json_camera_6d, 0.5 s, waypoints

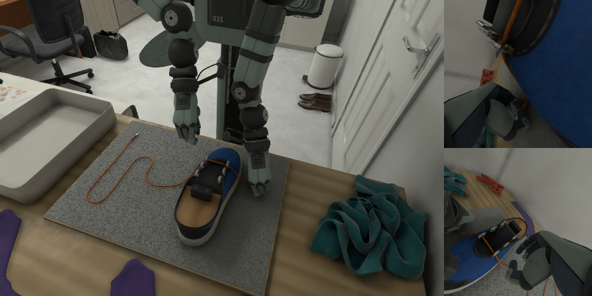R -63 -23 636, 14 71 68, -12 70 -70, 7, tips 14 25 91, 15 54 92, 5 37 62, -8 34 55. L 102 113 697, 24 70 67, 9 -70 70, 0, tips 15 -30 90, 16 -45 92, 6 -37 56, -8 -35 50. Base. Camera 582, 3 -71 -71
{"right": {"position": [-0.063, -0.023, 0.636], "rotation": [0.982, -0.019, -0.187, -0.121, 0.699, -0.705], "gripper": 0.007, "thumb": [0.014, 0.025, 0.091], "index": [0.015, 0.054, 0.092], "middle": [0.005, 0.037, 0.062], "ring": [-0.008, 0.034, 0.055]}, "left": {"position": [0.102, 0.113, 0.697], "rotation": [-0.967, 0.112, 0.231, 0.086, -0.705, 0.704], "gripper": 0.000, "thumb": [0.015, -0.030, 0.090], "index": [0.016, -0.045, 0.092], "middle": [0.006, -0.037, 0.056], "ring": [-0.008, -0.035, 0.050]}, "base": [0.000, 0.000, 0.000]}

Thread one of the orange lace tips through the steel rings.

{"right": {"position": [-0.063, -0.023, 0.636], "rotation": [0.982, -0.018, -0.187, -0.121, 0.699, -0.704], "gripper": 0.007, "thumb": [0.014, 0.025, 0.091], "index": [0.015, 0.054, 0.092], "middle": [0.005, 0.037, 0.062], "ring": [-0.008, 0.034, 0.055]}, "left": {"position": [0.102, 0.113, 0.697], "rotation": [-0.966, 0.112, 0.231, 0.086, -0.705, 0.704], "gripper": 0.002, "thumb": [0.014, -0.026, 0.090], "index": [0.015, -0.049, 0.092], "middle": [0.005, -0.037, 0.057], "ring": [-0.008, -0.035, 0.052]}, "base": [0.000, 0.000, 0.000]}
